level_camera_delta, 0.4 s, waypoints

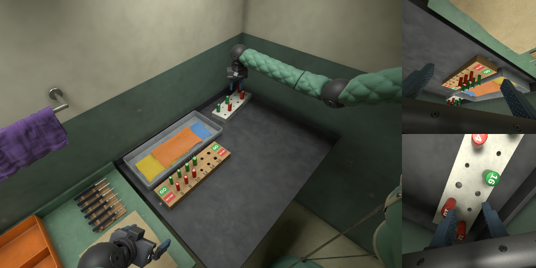R 175 734 1049, 0 100 -1, -100 0 1, 42. L -181 668 209, 22 82 53, -93 0 37, 110. Base. Camera 854, -3 73 68, 100 4 0

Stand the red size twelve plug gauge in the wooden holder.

R536516572501500500500 L500500500 B500500500
